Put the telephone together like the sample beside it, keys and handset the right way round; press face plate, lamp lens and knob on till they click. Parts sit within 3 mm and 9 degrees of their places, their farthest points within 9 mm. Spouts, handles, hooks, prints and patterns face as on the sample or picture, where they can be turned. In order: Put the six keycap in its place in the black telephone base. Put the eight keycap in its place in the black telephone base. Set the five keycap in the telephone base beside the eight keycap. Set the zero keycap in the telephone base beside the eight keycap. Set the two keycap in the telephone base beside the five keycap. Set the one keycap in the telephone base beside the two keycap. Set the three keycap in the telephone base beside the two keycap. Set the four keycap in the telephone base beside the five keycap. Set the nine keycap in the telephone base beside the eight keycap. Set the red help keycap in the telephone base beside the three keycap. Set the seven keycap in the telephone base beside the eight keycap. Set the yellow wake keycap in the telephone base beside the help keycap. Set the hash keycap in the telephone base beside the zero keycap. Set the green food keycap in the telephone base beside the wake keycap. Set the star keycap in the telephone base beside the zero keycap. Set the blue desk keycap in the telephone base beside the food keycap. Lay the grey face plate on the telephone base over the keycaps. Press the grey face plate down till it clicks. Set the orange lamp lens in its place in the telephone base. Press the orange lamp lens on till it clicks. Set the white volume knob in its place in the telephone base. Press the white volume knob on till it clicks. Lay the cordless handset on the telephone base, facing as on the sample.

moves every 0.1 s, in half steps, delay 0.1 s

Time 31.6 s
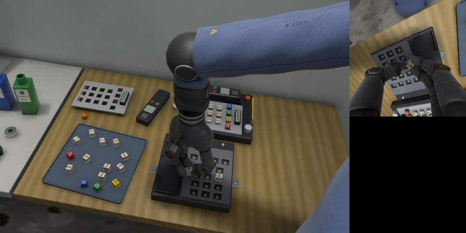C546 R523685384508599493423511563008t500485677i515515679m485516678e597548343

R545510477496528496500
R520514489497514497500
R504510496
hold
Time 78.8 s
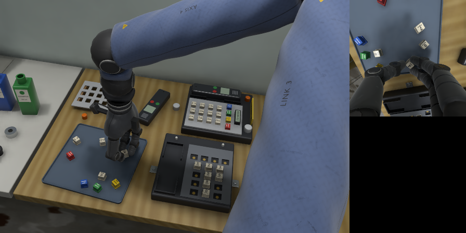C546 R475693405500600500545500589008t500485677i515514678m485515678e560549368

R528464491496562501500
R534482488496574501500e552514481
R537494488497578503500e558522481
R534498488499580504500e559526480
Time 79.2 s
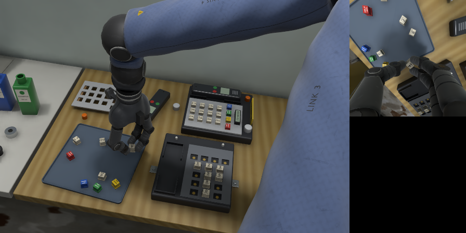C546 R481685403498600498577502563008t500485677i515514678m485515678e570548363

R535498487499580504500
R537498486497580503500
R537498486499580504500
R535498487500580503500e559524471
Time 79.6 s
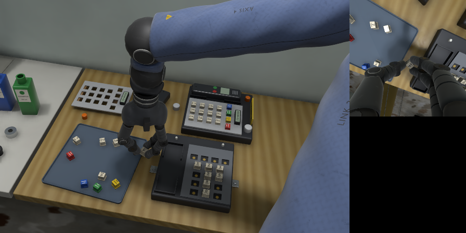C546 R489685400494600499599506508008t500485677i515514678m485515678e583553358

R537498486500578503500e552518470
R537498486501580501500e552520470
R535498487503580503500e549520470
R535498487503580503500e545518471
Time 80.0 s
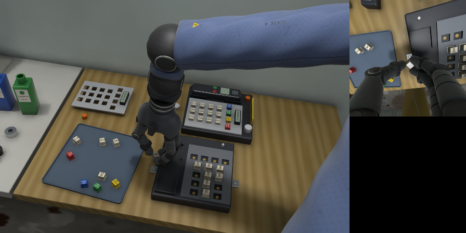C546 R498685398492600504586509450008t500485677i515514678m485515678e595558351

R534498486503578503500e538514473
R534498486504578501500e531512477
R535496487504580501500e524506479
R534498486503580500500
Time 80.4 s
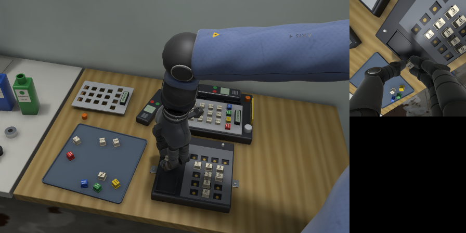C546 R507685395495599512536513408008t500485677i515514678m485515678e604560344

R534498486504582499500
R534498486504582499500
R535498487504580499500e503496494
R534498488504580499500e496488499
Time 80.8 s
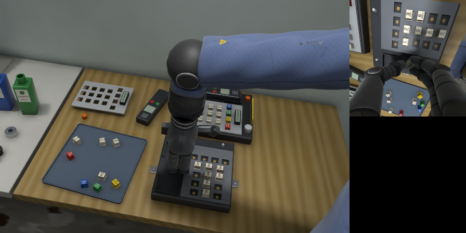C546 R514685392502599515484515403008t500485677i515514678m485515678e606561343

R532496487504578496500e476460502
R531496488504576496500e472458503
R530498490503570494500e484476504
R523504491501554499500e492500506
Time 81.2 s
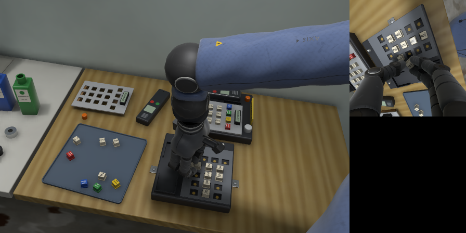C546 R522685390512598515433519428008t500485677i515514678m485515678e602554343

R514510494501536499500e499510507
R506512497500516497500
R499510499
R496504499500500500500
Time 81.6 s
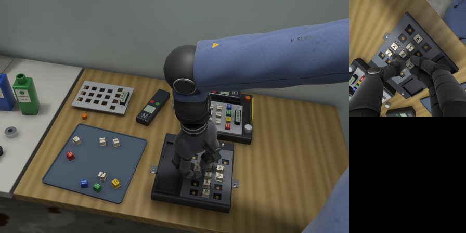C546 R526687389517598511416520450008t500485677i515514678m485515678e600554344

hold
hold
R497500497504494496500
R496504496507490493500
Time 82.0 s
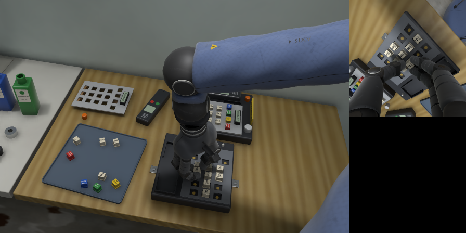C546 R526688389517598511415520451008t500485677i515514678m485515678e600555345

R496506496506492494500
R497504497
R497502497
R494502497t500503499i500498500m500498500
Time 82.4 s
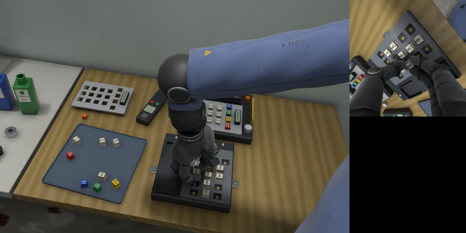C546 R526689388520597515419525447008t500485677i515514678m485515678e599555346

Rt500501500i500499500m500499500
Rt500499500i500501500m500501500
R497498497t500498500i500502500m500502500
Rt500496500i500504500m500504500
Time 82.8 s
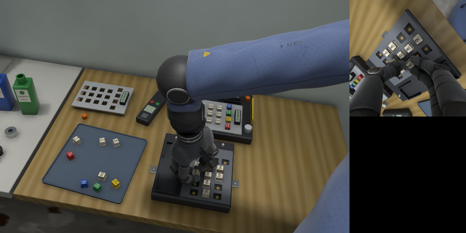C546 R525690388520597515419525447009t500484677i515515678m485516678e598555347

hold
hold
Ri500503500m500500499
hold
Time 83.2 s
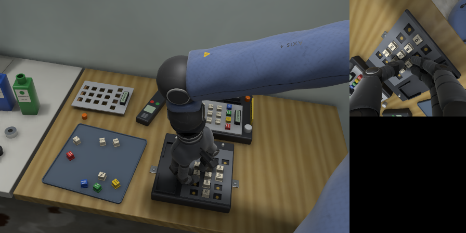C546 R525690388520597515419525447015t500480677i515517678m485519678e598555347

hold
R496496499i500502500
R496494499m500500501
R496490499t500499500
R497480497i500499500
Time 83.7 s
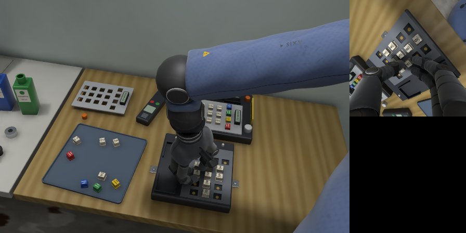C546 R525690388520597515419525447017t500480677i515520678m485519678e598555347

R497474497
R490478501500498500500t500500499
R480486509499494501500m500501500
R454490524494482503500e480498517
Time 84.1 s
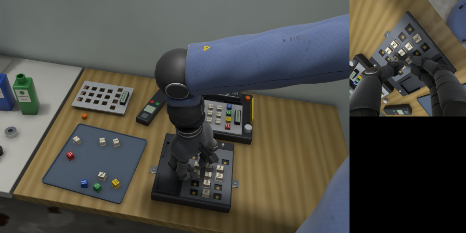C546 R524685388519597516419525446017t500480677i515519678m485518678e598553346

R428492539493470504500e468500530
R407494552493462507500e458508540
R393496557490458510500e452514546
R390498560489456509500e442514550
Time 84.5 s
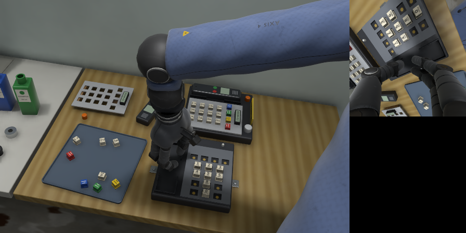C546 R507684398512598514433518428017t500480676i515519678m485519678e590552352

R390498560489454509500e435516551
R387498560487454507500e425516553
R390500560489456506500e417516553
R400514553490460504500e420522550
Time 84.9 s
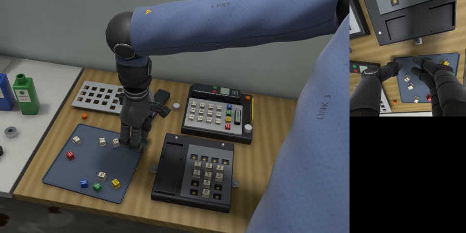C546 R483684411503600506461506408017t500480676i515519678m485519678e574554364

R417524545490466504500e424526546
R444524529494476503500
R472518514499488501500
R490510504501496501500
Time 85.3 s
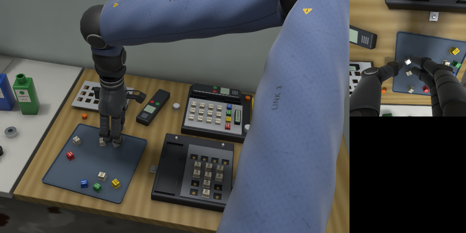C546 R468689419501600499482500402017t500480676i515519678m485519678e557558373

hold
hold
hold
R497508500
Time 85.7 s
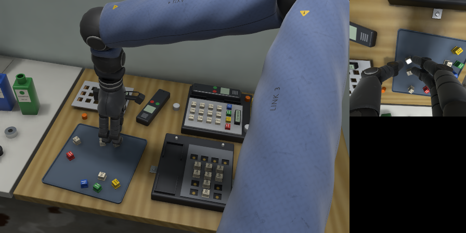C546 R468690420500600500483500401017t500480676i515519678m485519678e556559374

R499518501
R499526501
R497528500
R499522499
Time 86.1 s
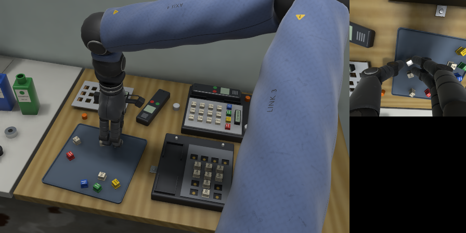C546 R467696420500600500483500401017t500480676i515519678m485519678e555563376

R499512499t500503500i500496500m500495500
R499504499t500504500i500495500m500494500
Rt500504500
Rt500504500i500495500m500494499
